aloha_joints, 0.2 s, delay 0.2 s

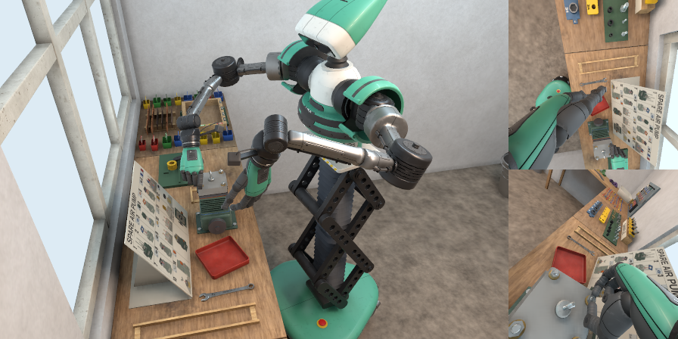R joints 83 42 -94 92 101 -47 -31, 491 -62 195, 0 0 -100, 29 96 0, 2, tips 17 33 107, 18 58 108, 6 44 67, -10 40 60, -21 40 54. L joints 95 71 -71 90 -69 91 -49, 501 302 450, 32 -85 -41, 8 -41 91, 10, tips 69 -88 87, 29 -109 120, 5 -116 127, -18 -110 121, -41 -93 104. Torso joints 381. Base. Camera 769 1110 1057, -32 -77 -56, -91 40 -4
[1.651, 1.244, -1.246, 1.563, -1.203, 1.587, -0.857, 0.10, 0.069, -0.088, 0.087, 0.029, -0.109, 0.120, 0.005, -0.116, 0.127, -0.018, -0.110, 0.121, -0.041, -0.093, 0.104, 1.442, 0.742, -1.645, 1.614, 1.769, -0.824, -0.535, 0.02, 0.017, 0.033, 0.107, 0.018, 0.058, 0.108, 0.006, 0.044, 0.067, -0.010, 0.040, 0.060, -0.021, 0.040, 0.054, 0.381, 0.000, 0.000, 0.000]

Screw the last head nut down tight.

[1.651, 1.247, -1.245, 1.566, -1.203, 1.586, -0.857, 0.10, 0.068, -0.087, 0.087, 0.029, -0.110, 0.120, 0.005, -0.117, 0.127, -0.018, -0.110, 0.121, -0.041, -0.093, 0.105, 1.454, 0.801, -1.685, 1.851, 1.116, -0.804, 0.520, 0.00, 0.018, 0.044, 0.101, 0.020, 0.047, 0.102, 0.006, 0.044, 0.063, -0.010, 0.041, 0.058, -0.021, 0.041, 0.052, 0.381, 0.000, 0.000, 0.000]
